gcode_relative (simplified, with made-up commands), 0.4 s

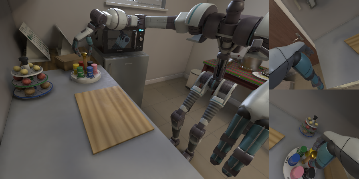R 724 -597 1006, -1 -1 -100, 98 -19 -1, 40, tips 22 28 153, 30 88 155, 6 88 154. L 722 318 1079, 0 0 -100, -100 0 0, 119, tips 22 14 152, 30 -130 154, 6 -130 154. Base. Camera 1030 312 1311, -56 -63 -53, -78 61 10

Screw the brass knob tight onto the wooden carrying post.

T1 G91 G1 X-1.2 Y0.2 Z0.1 A0.1 B0.2 C31.4 S39.8
